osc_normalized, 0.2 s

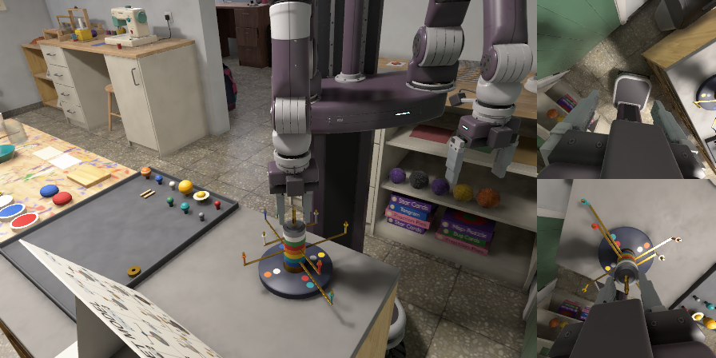R 385 -265 160, 0 0 -100, -9 -100 0, 42. L 396 119 218, 0 0 -100, 0 -100 0, 94. Base. Camera 990 -377 621, -85 9 -51, 14 99 -6

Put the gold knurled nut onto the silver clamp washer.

[-0.008, -0.037, 0.159, 0.001, 0.000, 0.028, 0.11, 0.000, 0.000, 0.000, 0.000, 0.000, 0.000, -1.00, 0.000, 0.000, 0.000]
